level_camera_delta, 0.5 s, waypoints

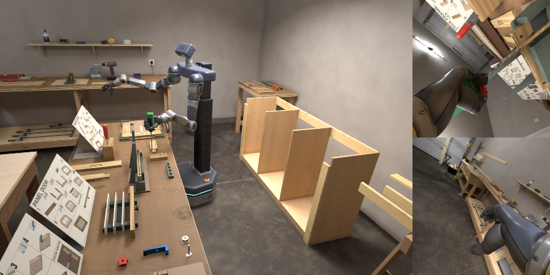R -953 690 2444, -37 93 3, -89 -37 26, 76, tips 15 1 125, 21 92 125, 4 92 126, -13 93 122, -27 91 108. L -356 657 1531, -4 -4 -100, 100 -7 -4, 0, tips 17 -36 119, 22 -50 122, 5 -43 120, -12 -48 119, -28 -60 109. Base. Camera 924, 1 42 91, 100 -3 0

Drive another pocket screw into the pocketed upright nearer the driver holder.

R500500501500500500501t500500500i500500500m500500500r500500500l499503499 L498529511501500500500t500474489i497515493m500500500r500500500l501502500 B500500500
